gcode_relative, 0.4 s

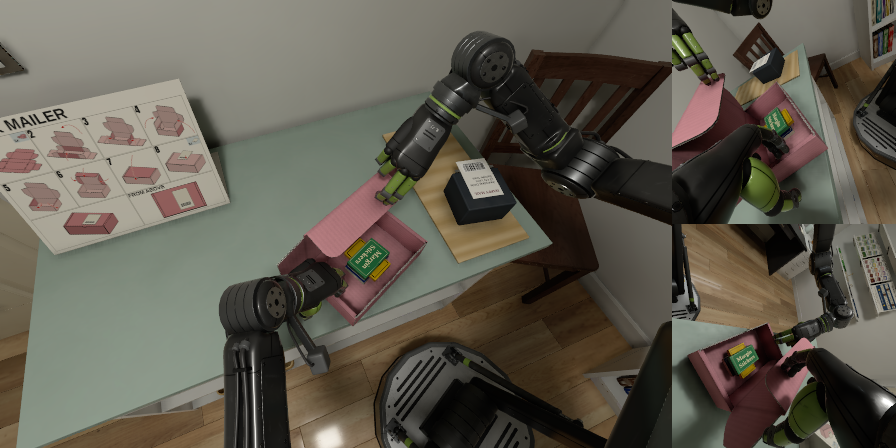R 518 -93 1021, 38 5 -92, -31 95 -7, 81, tips 12 -3 124, 25 95 125, 6 91 125, -10 41 66, -21 39 60. L 473 141 888, 2 4 -100, 1 100 4, 52, tips 15 -14 124, 24 -81 126, 6 -80 125, -10 -40 66, -21 -39 60. Base. Camera 344 233 1471, 35 -35 -87, -71 -71 0

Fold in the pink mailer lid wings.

T1 G91 G1 X12.8 Y-7.8 Z-2.1 A1.0 B-1.5 C11.2 S93.4
T1 M100 (thumb) 0.1 -5.0 -0.3
T1 M100 (index) -1.0 5.1 0.2
T1 M100 (middle) -0.3 9.9 -0.5
T2 G91 G1 X0.0 Y0.3 Z0.0 A0.0 B0.0 C0.0 S59.7
